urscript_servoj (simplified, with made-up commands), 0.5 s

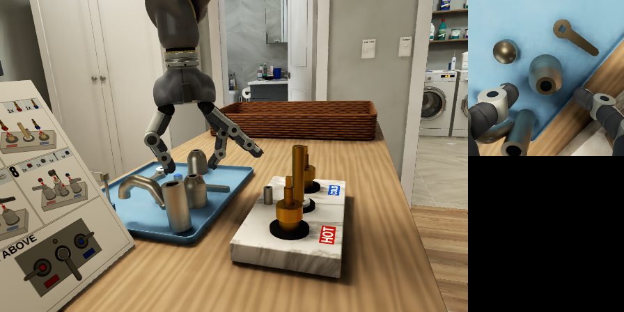R joints -6 38 -4 92 -13 57 128, 674 25 935, 0 -1 -100, -79 -61 1, 62, tips 0 -44 176, 30 122 159, 0 41 178, -30 125 157. Torso joints 778. Base. Camera 328 537 1117, 43 -86 -28, -90 -43 -5
servoj([-0.1001, 0.6711, -0.0729, 1.6048, -0.2209, 0.9948, 2.2382])
rq_move(152)
set_thumb([0.000, -0.044, 0.176])
set_index([0.030, 0.122, 0.159])
set_middle([0.000, 0.041, 0.178])
set_ring([-0.030, 0.125, 0.157])
set_torso([0.778])
set_base([0.000, 0.000, 0.0000])

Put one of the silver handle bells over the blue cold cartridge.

servoj([-0.0993, 0.7269, -0.0736, 1.6125, -0.1903, 0.9192, 2.2555])
rq_move(151)
set_thumb([0.000, -0.043, 0.176])
set_index([0.030, 0.126, 0.156])
set_middle([0.000, 0.042, 0.178])
